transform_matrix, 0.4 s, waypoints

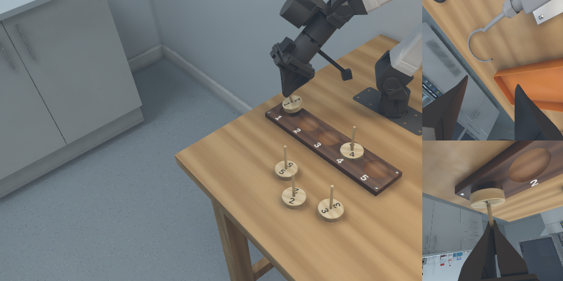R 255 -461 76, 61 -28 -74, 43 90 2, 4. L 325 301 132, 55 -4 -83, -58 70 -42, 75. Camera 802 170 724, -33 -66 -68, -81 56 -15
right matrix: -0.667 0.429 0.610 0.255 0.328 0.903 -0.276 -0.461 -0.669 0.015 -0.743 0.076; gripper: 0.004
left matrix: -0.597 -0.583 0.552 0.325 -0.717 0.696 -0.041 0.301 -0.360 -0.420 -0.833 0.132; gripper: 0.075

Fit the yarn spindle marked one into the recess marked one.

right matrix: -0.669 0.422 0.612 0.253 0.327 0.906 -0.268 -0.459 -0.668 0.021 -0.744 0.068; gripper: 0.000
